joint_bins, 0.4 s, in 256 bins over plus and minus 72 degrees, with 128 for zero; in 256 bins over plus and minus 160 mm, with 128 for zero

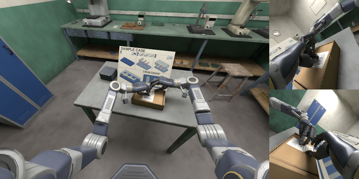R joints 27 50 -32 47 102 -83 -85, 599 -111 93, 11 65 -75, 17 73 66, 22, tips 15 26 125, 24 63 125, 6 63 125, -10 40 66, -22 39 60. L joints -10 34 -1 69 65 -69 -68, 561 -72 75, 17 -55 -82, -23 78 -58, 0, tips 14 -46 121, 24 -47 125, 5 -50 125, -10 -41 62, -22 -40 56. Torso joints 552. Base. Camera 112 3 594, 69 2 -73, 3 -100 0

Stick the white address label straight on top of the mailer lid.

132 127 129 130 127 124 129 66 128 129 127 128 128 128 128 128 128 128 128 128 128 128 128 128 128 128 128 128 128 128 0 129 127 129 128 129 127 129 128 127 128 128 129 128 128 128 128 128 128 128
